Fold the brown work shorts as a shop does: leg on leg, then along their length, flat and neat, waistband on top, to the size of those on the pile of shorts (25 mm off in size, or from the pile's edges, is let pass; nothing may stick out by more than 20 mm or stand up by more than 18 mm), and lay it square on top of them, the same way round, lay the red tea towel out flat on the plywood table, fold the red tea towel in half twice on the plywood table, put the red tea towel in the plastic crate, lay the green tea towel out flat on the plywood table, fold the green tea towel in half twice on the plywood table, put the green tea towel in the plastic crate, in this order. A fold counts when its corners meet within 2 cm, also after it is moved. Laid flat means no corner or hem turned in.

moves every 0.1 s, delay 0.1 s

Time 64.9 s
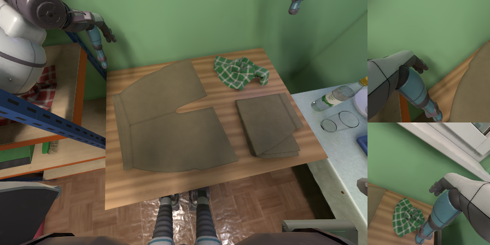C568 R571548365500600499498501600119t521486652i530630654m506630655e652554285 L424595365500600500502500400119t521514652i530370654m506370654e350582261 E499568

hold
E491498
E470492
E437484
E403475
E374468
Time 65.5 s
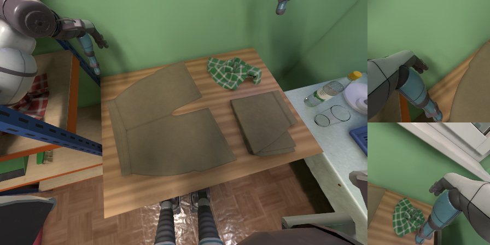C566 R559549371501600499489501599119t521486652i530630654m506630655e647555298 L412596357500600500511500401119t521514652i530370654m506370654e348583246 E494567

E355463
E348461
E354463
E374468
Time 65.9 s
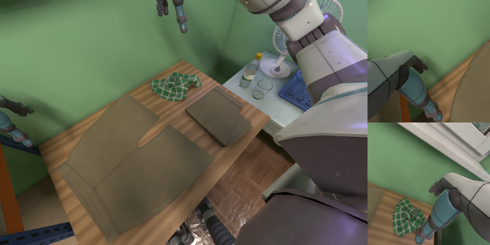C558 R479551378501600500439501579119t521486652i530630654m506630655e592557362 L361598290501600500561500421119t521514652i530370654m506370654e364585162 E463559

E404476
E441485
hold
hold
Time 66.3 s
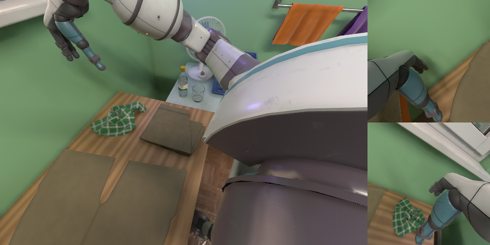C552 R417553351501600500410501544119t521486652i530630654m506630655e525559387 L350601221501600500590500456119t521514652i530370654m506370654e408587107 E436552

hold
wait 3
E501500
E511500
E530500
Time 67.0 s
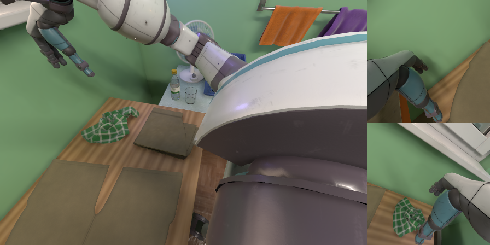C551 R412554348501600500408501540119t521486652i530630654m506630655e519560388 L350601215501600500591500459119t521514652i530370654m506370654e413588103 E434552

E556500
E584500
E610500
E634500
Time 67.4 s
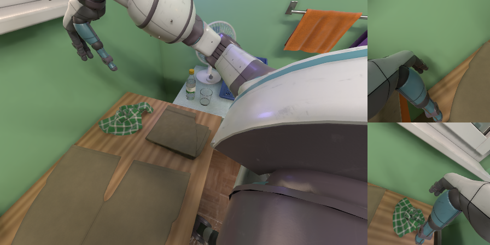C551 R434554362501600500417501556119t521486652i530630654m506630655e547560382 L350601241501600500583500444119t521514652i530370654m506370654e392588121 E444552

E654500
E670500
E680500
E686500
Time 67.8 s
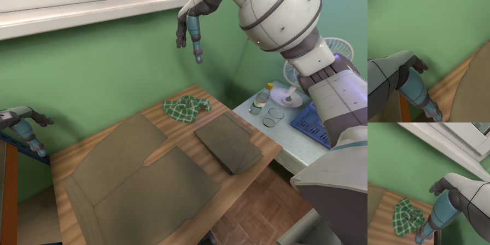C551 R519554377501600500462501593119t521486652i530630654m506630655e624560331 L382601323500600500538500407119t521514652i530370654m506370654e350588200 E478552

E685500
E680500
E669500
E653500
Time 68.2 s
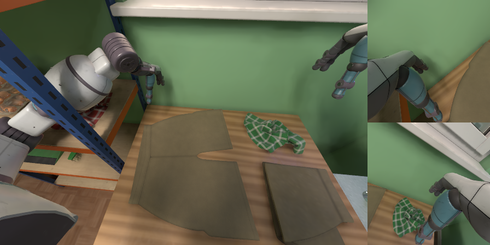C551 R607554334500600499528501596119t521486652i530630654m506630655e660560232 L467601377500600500472500404119t521514652i530370654m506370654e365588300 E516552

E632500
E608500
E581500
E551500
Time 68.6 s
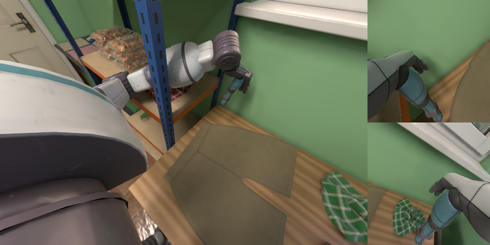C551 R649554243500600499582501557119t521486652i530630654m506630655e627560131 L568601366500600499418500443119t521514652i530370654m506370654e440588370 E556552

hold
hold
hold
hold
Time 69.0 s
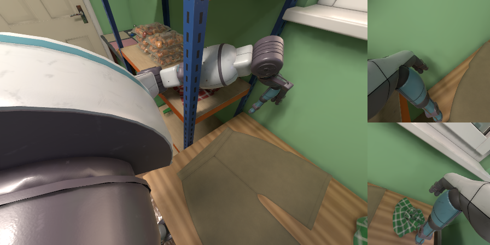C551 R649554218500600499591501542119t521486652i530630654m506630655e608560111 L590601352500600500409500459119t521514652i530370654m506370654e465588379 E566552

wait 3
E503488
E509461
E517426
E524396
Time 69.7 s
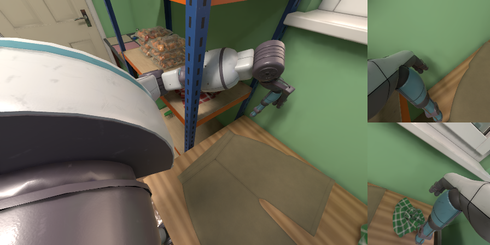C549 R649554215500600499591501541119t521486652i530630654m506630655e606560109 L592602350500600500408500460119t521514652i530370654m506370654e467588379 E566549

E527382
E526389
E520415
hold
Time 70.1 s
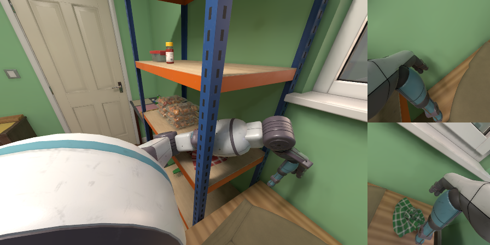C524 R647565196500600499595501531119t521486652i530630654m506630655e593571095 L604612337500600500405500469119t521514652i530370654m506370654e483599377 E572524

hold
hold
hold
hold
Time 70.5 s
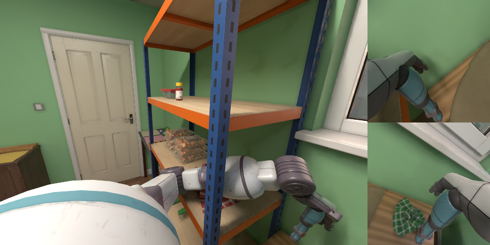C514 R645569190500600499596501527119t521486652i530630654m506630655e588575091 L608616332500600500404500473119t521514652i530370654m506370654e489603378 E574514

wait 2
E494507
E473530
E444562
E419590
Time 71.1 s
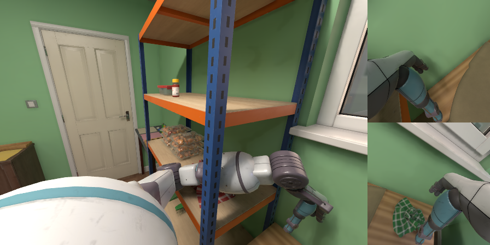C517 R647568197500600499595501532119t521486652i530630654m506630655e594574095 L603615337500600500405500469119t521514652i530370654m506370654e482602377 E572517

E409601
E420589
E448558
hold
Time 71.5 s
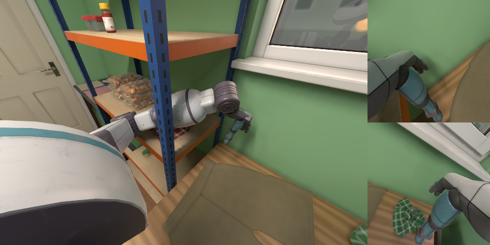C538 R648558250500600499579501562119t521486652i530630654m506630655e632564136 L559606367500600499421500439119t521514652i530370654m506370654e431592364 E552539

hold
hold
hold
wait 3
B499502500
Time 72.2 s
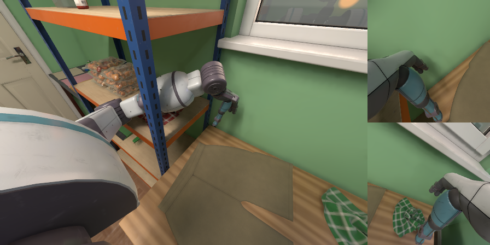C542 R646557259500600499575501566119t521486652i530630654m506630655e637563145 L551604371500600499425500434119t521514652i530370654m506370654e423591360 E549543

B499504500
B498506500
B497508500
B497509500
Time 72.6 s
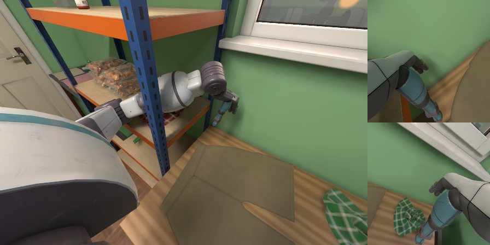C542 R646557259500600499575501566119t521486652i530630654m506630655e638563145 L551604371500600500425500434119t521514652i530370654m506370654e424591360 E549543

B497509500
B497508500
B498507500
B499505500
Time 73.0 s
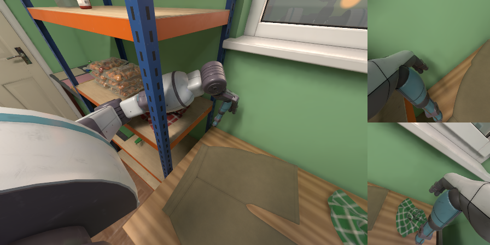C542 R646557259500600499575501566119t521486652i530630654m506630655e638563144 L551604371500600499425500434119t521514652i530370654m506370654e424591360 E549543

hold
hold
hold
hold
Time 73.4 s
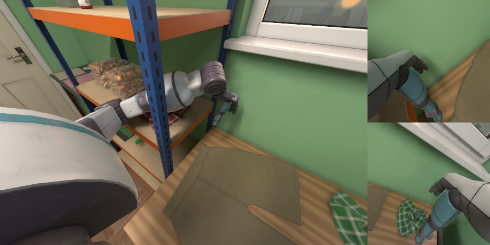C542 R646557259500600499575501566119t521486652i530630654m506630655e637563145 L551604371500600499425500434119t521514652i530370654m506370654e423591360 E549543

hold
hold
hold
hold
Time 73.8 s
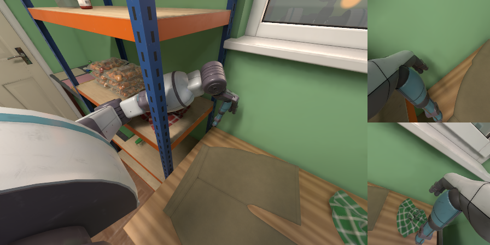C542 R646557259500600499575501566119t521486652i530630654m506630655e637563145 L551604371500600499425500434119t521514652i530370654m506370654e424591360 E549543

hold
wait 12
R499514499
R497529497
R496538496
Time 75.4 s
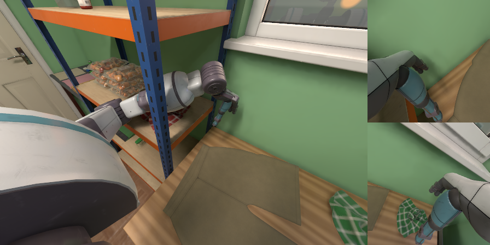C542 R646560259500600499575501566119t521486652i530630654m506630655e637563144 L551604371500600499425500434119t521514652i530370654m506370654e424591360 E549543

R496537496
R496537497
R496537497
R496537497
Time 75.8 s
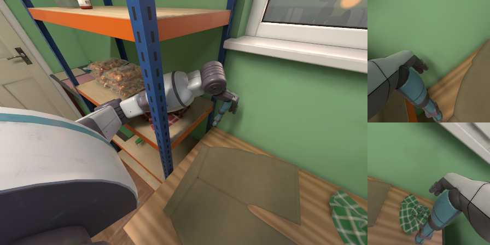C542 R644575257500600499575501566119t521486652i530630654m506630655e633568136 L551604371500600499425500434119t521514652i530370654m506370654e423591360 E549543

R497537497
R496537497
R497534497
R498522498
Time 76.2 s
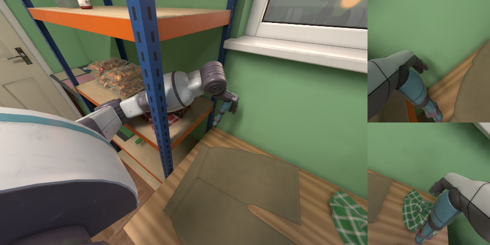C542 R643590256500600499575501566119t521486652i530630654m506630655e630571130 L551604371500600499425500434119t521514652i530370654m506370654e423591360 E549543

R499509499
hold
hold
B500500501
B500500511
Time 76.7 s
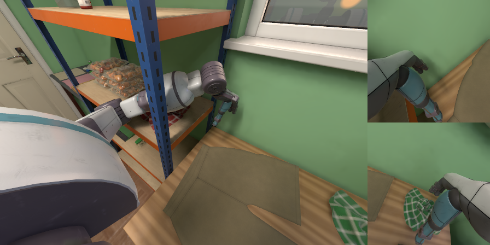C542 R643594255500600499575501566119t521486652i530630654m506630655e628572127 L551604371500600499425500434119t521514652i530370654m506370654e423591360 E549543

B500500528
B500500547
B500500557
B500500556
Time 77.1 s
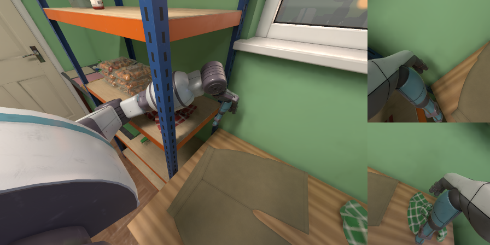C542 R642595255500600499575501566119t521486652i530630654m506630655e628572128 L551604371500600500425500434119t521514652i530370654m506370654e423591360 E549543

B500500545
R500500499 B500500527
hold
hold
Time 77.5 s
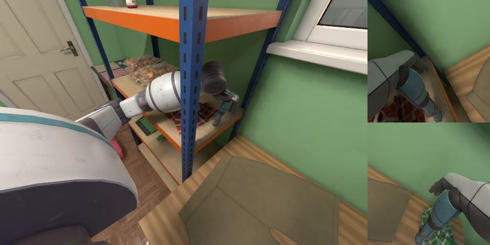C542 R643594255500600499575501566119t521486652i530630654m506630655e629572127 L551604371500600499425500434119t521514652i530370654m506370654e423591360 E549543

hold
hold
hold
L498492503
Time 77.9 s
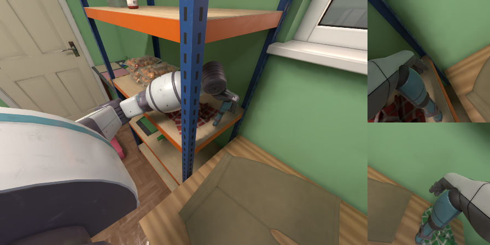C542 R642594255500600499575501566119t521486652i530630654m506630655e628572128 L551604371500600499425500434119t521514652i530370654m506370654e423591360 E549543

L496483506
L495477508
L496479508
L497487505
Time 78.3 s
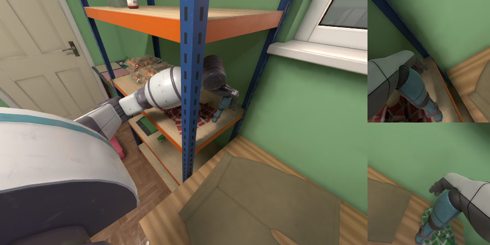C542 R642594255500600499575501566119t521486652i530630654m506630655e628572128 L550599373500600500425500434119t521514652i530370654m506370654e423589361 E549543

hold
hold
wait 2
B500500501
B499500509
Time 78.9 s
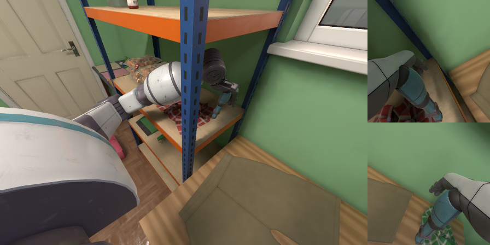C542 R642594255500600499575501566119t521486652i530630654m506630655e628572128 L549595374500600499425500434119t521514652i530370654m506370654e424587362 E549543

B498500526
B497500545
B496501559
B496501567
